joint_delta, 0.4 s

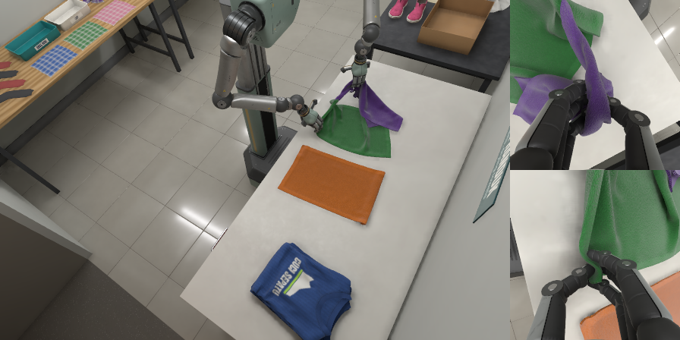R joints -19 24 -29 110 -15 -53 50, 362 -98 845, 38 26 -89, 92 -1 39, 0, tips 0 -9 143, 23 -3 145, 0 9 149, -23 -7 141. L joints 71 41 -104 104 -67 -19 102, 428 197 935, -2 -1 -100, -66 75 0, 3, tips 0 13 144, 23 -7 149, 0 -8 148, -23 7 143. Torso joints 939. Base. Camera 885 -1110 2266, -40 37 -84, 82 56 -14

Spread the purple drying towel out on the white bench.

R500502501499500499498499t500518489i500491494m500481492r500499500 L504501499498490500500497t500478488i500519491m500517492r500504498 B500500500
